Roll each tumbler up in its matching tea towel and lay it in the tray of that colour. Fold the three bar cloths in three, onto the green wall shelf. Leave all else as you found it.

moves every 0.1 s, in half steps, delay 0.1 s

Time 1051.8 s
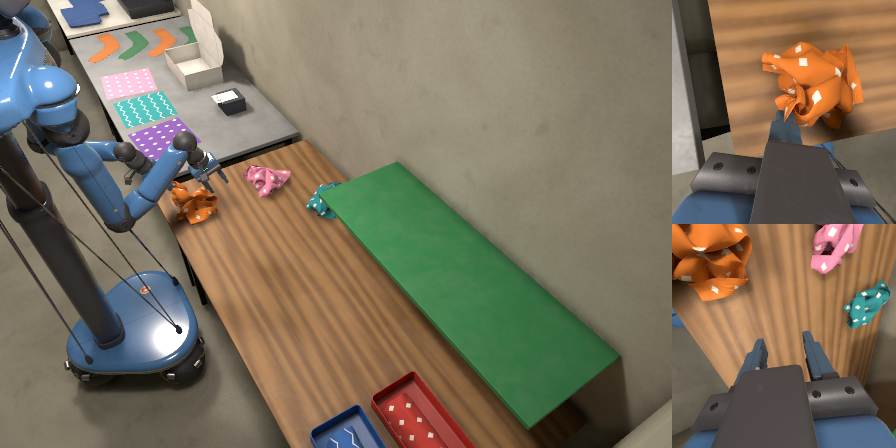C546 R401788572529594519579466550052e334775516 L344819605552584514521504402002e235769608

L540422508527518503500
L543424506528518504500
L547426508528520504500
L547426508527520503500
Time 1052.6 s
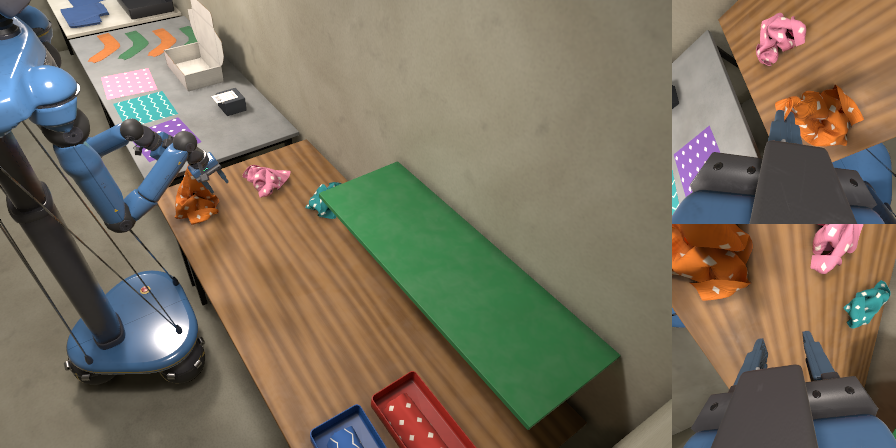C546 R401788572529594519579466550052e334776516 L363786608555577532492543410002e261775605

L541422514527520503500
L541422514527520503500
L541422514526520504500
L540420516526520504500
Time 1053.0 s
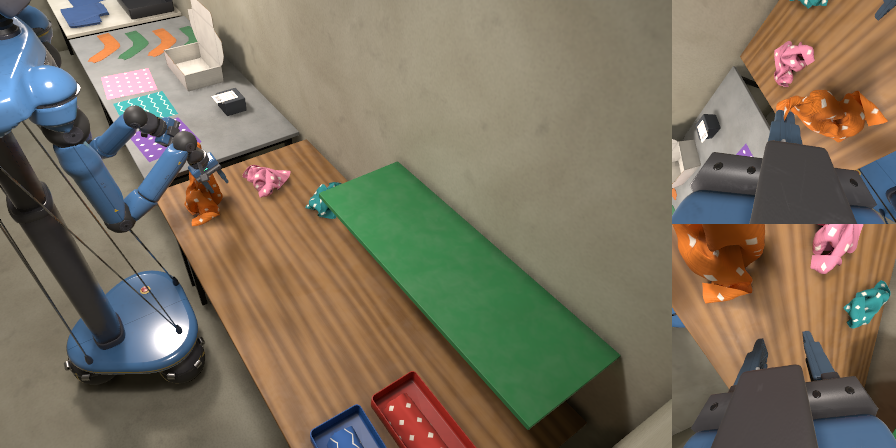C546 R401788572529594519579466550052e334775516 L373768611559571538478559423002e276776601

L538420515526522504500
L539420513528522504500
L540420516528522504500
L539420517526522504500
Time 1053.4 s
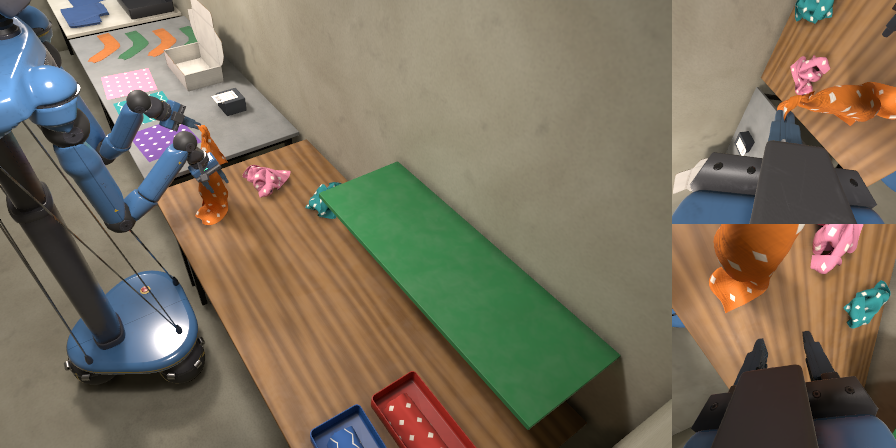C546 R401788572529594519579466550052e334775516 L382751614563566542464572440002e293773599

L537420516526520504500
L535424515524520503500
L529438514519516503500
L520458510513512501500
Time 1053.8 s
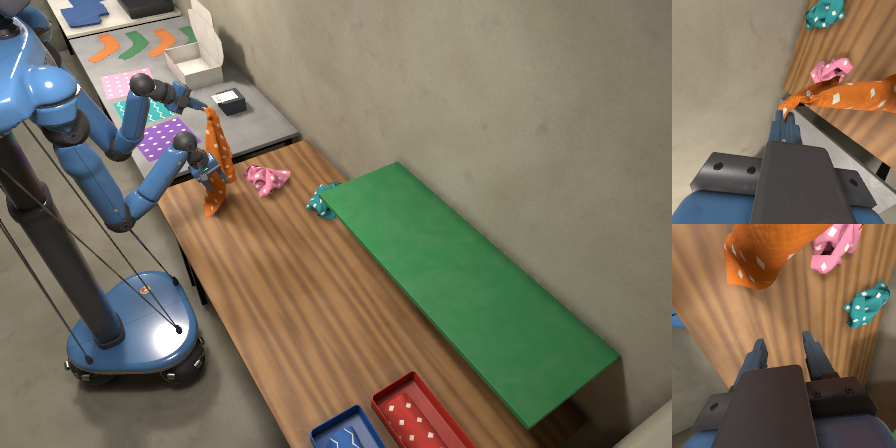C546 R401788572529594519579466550052e334775516 L390734618568560543454580462002e309767598

L510478504507506500500
L502492501
hold
hold
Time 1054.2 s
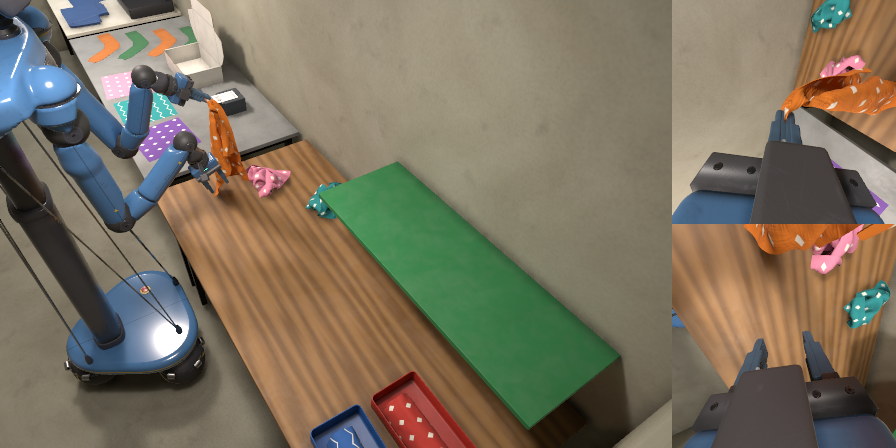C546 R401788572529594519579466550052e334776516 L393728619569557543452582469002e314764598

hold
hold
hold
L499500497
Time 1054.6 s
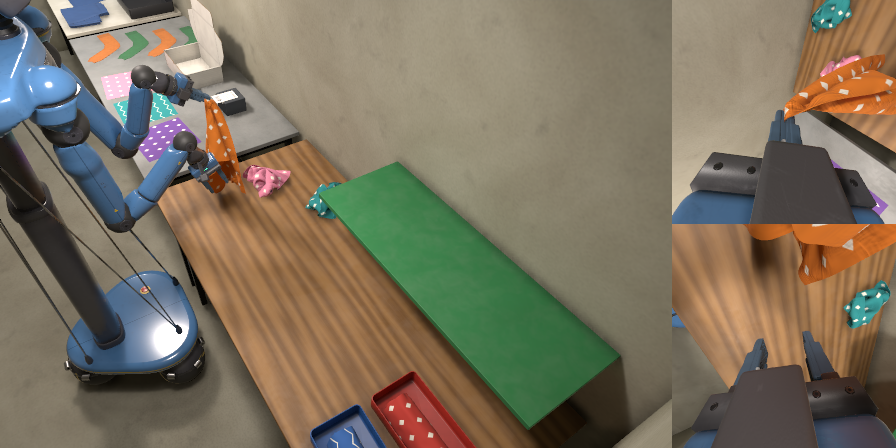C546 R401788572529594519579466550052e334775516 L393728619570557543452582469002e314764598

hold
hold
hold
hold
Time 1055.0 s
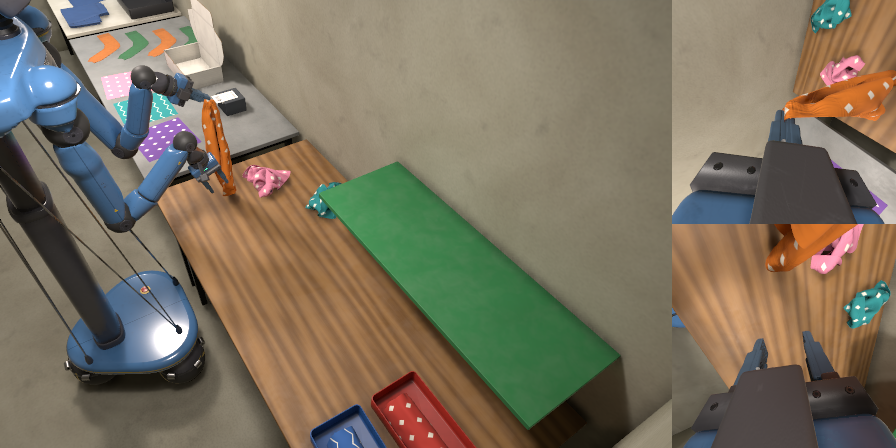C546 R401788572529594519579466550052e334775516 L393728619570557543452582469002e314765598

hold
hold
hold
hold
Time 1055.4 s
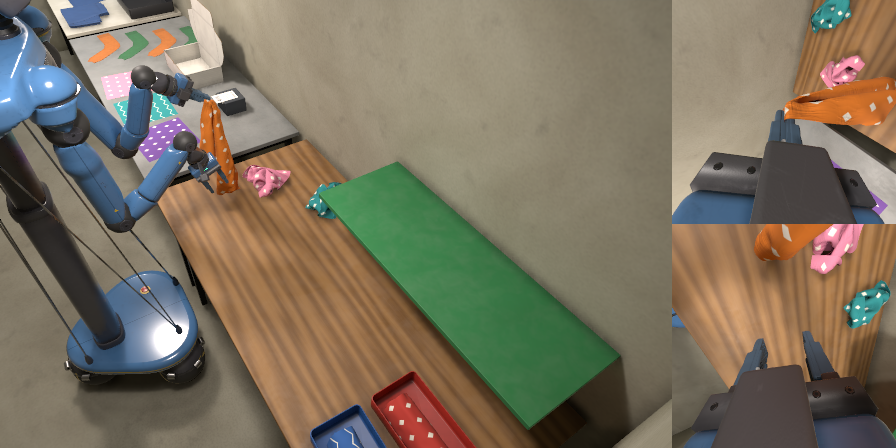C546 R401788572529594519579466550052e334775516 L393728619570557543452582469002e314765598

hold
hold
hold
hold
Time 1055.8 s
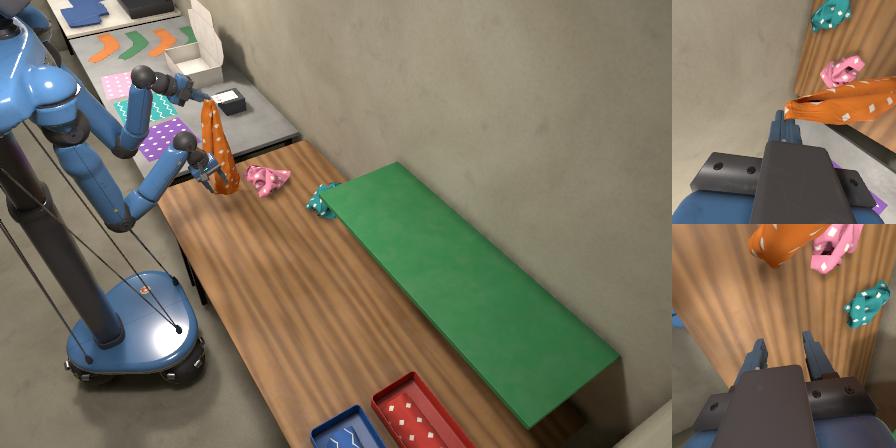C546 R401788572529594519579466550052e334775516 L393728619570557543452582469002e314765598

hold
hold
hold
hold
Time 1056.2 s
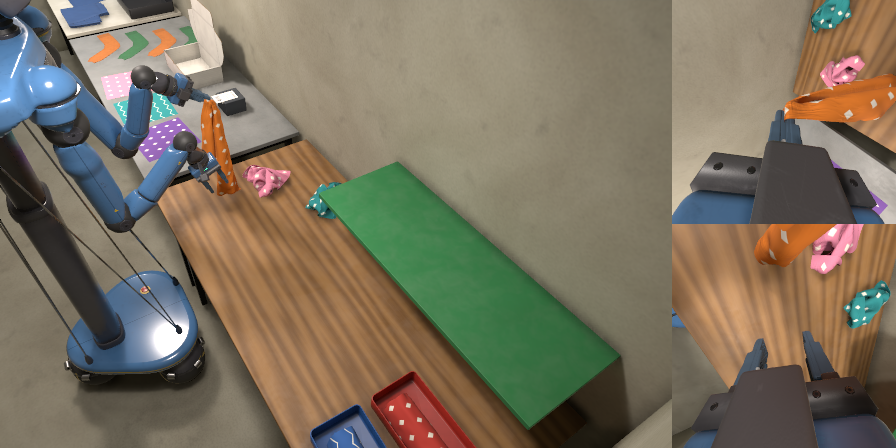C546 R401788572529594519579466550052e334775516 L393728619570557543452582469002e314765598

hold
hold
hold
hold
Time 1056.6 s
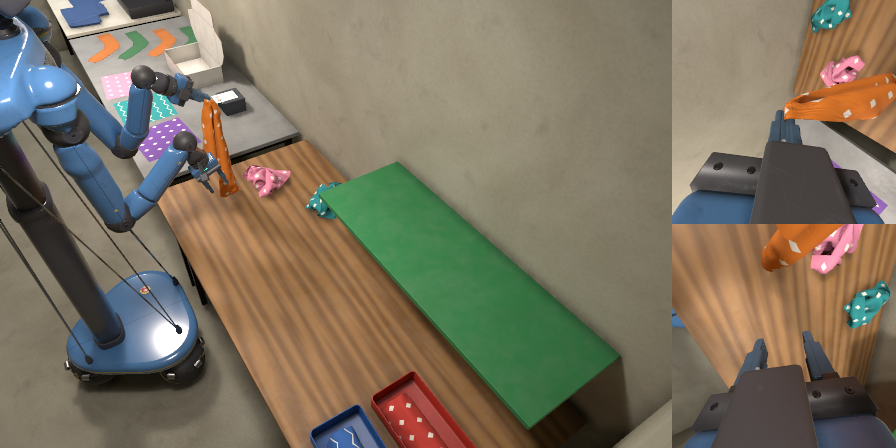C546 R401788572529594519579466550052e334775516 L393728619570557543452582469002e314765598

hold
hold
hold
hold
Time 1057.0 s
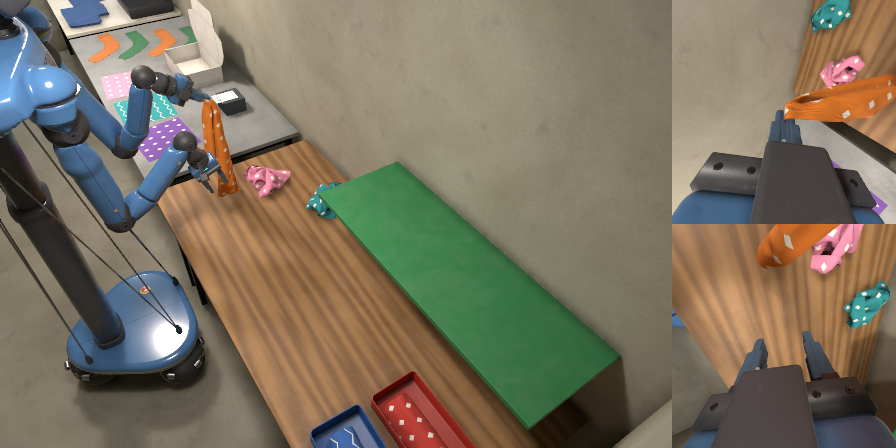C546 R401788572529594519579466550052e334775516 L393728619570557543452582469002e314765598

hold
hold
hold
hold
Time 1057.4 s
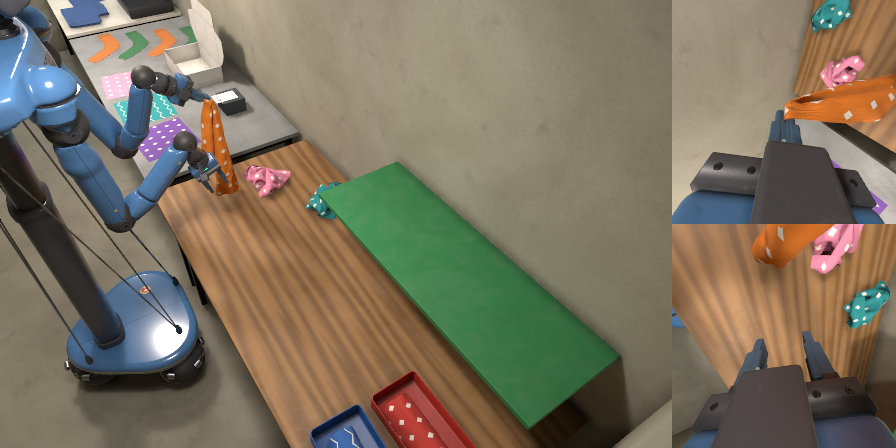C546 R401788572529594519579466550052e334775516 L393728619570557543452582469002e314765598

hold
hold
hold
hold
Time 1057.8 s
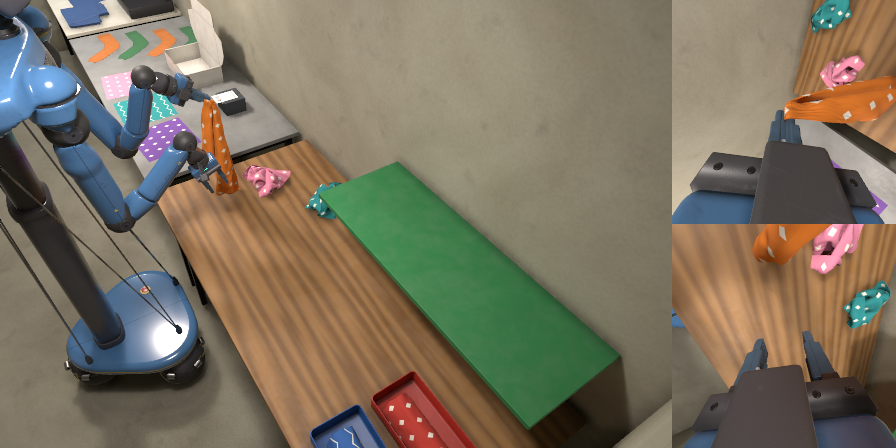C546 R401788572529594519579466550052e334775516 L393728619570557543452582469002e314765598

hold
hold
hold
hold
